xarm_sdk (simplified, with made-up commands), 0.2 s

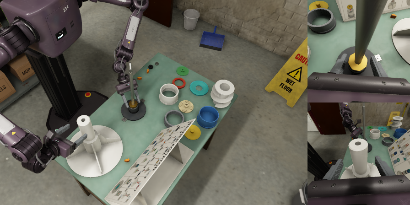R 443 -361 977, 0 91 -42, 100 0 0, 81. L 487 0 772, 60 -38 -71, -53 -85 0, 59. Base. Camera 954 -664 1915, -26 52 -82, 88 48 2
right.set_servo_cartesian([442.9, -361.3, 976.7, -179.8, -65.1, 90.0])
right.set_gripper_position(626)
left.set_servo_cartesian([487.5, 0.1, 772.1, 179.8, -44.9, -31.9])
left.set_gripper_position(455)
base.move(0.0, 0.0, 0.0)

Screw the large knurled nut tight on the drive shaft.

right.set_servo_cartesian([442.7, -361.1, 976.6, -179.8, -65.0, 90.0])
left.set_servo_cartesian([487.5, 0.0, 771.9, 180.1, -44.9, -20.7])
left.set_gripper_position(332)
base.move(-0.1, -0.1, 0.0)
